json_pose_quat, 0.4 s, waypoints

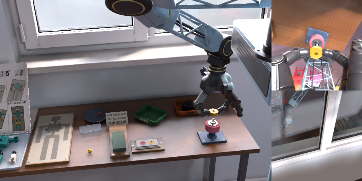R 405 206 117, -1 0 -100, 31 -95 0, 29, tips 0 -29 158, 30 106 172, 0 23 160, -30 95 176. Camera -672 470 824, 87 2 -48, 0 -100 -4
{"arm": {"position": [0.405, 0.206, 0.117], "rotation": [0.001, -0.987, -0.158, 0.005], "gripper": 0.029, "thumb": [0.000, -0.029, 0.158], "index": [0.030, 0.106, 0.172], "middle": [0.000, 0.023, 0.160], "ring": [-0.030, 0.095, 0.176]}}

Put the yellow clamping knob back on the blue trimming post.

{"arm": {"position": [0.406, 0.202, 0.107], "rotation": [0.002, -0.972, -0.236, 0.004], "gripper": 0.014, "thumb": [0.000, -0.025, 0.156], "index": [0.030, 0.108, 0.171], "middle": [0.000, 0.018, 0.158], "ring": [-0.030, 0.094, 0.176]}}
